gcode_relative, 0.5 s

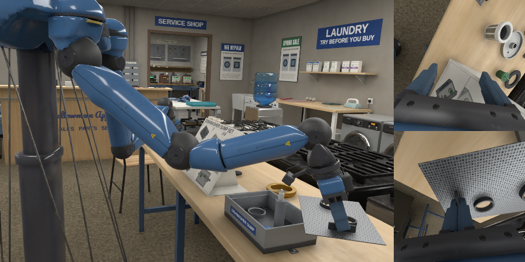R 728 -428 170, 35 -11 -93, 31 95 0, 5. L 344 533 136, 25 29 -92, 74 55 37, 86. Base. Camera 328 -1096 510, 8 98 -19, 100 -7 4

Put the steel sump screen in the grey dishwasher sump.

T1 G91 G1 X0.0 Y0.0 Z0.0 A0.0 B0.0 C0.0 S0.0
M100 (base) -1.0 6.1 -1.3
